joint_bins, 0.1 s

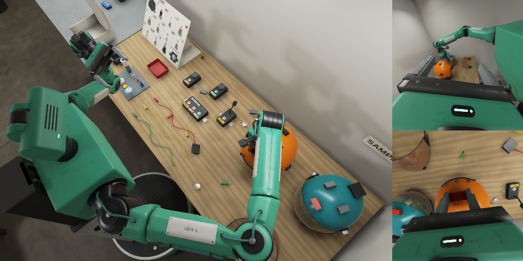R joints 101 53 -100 94 -76 97 -139, 573 -327 259, -20 0 -98, 0 100 0, 42. L joints 41 34 15 143 -66 76 -20, 324 165 525, 14 -99 -7, -90 -9 -43, 110. Torso joints 662. Base. Camera 252 -543 1205, 19 42 -89, 78 -61 -12

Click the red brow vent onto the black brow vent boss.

130 128 127 128 129 128 128 74 131 129 127 127 128 127 130 255 125 128 128 128
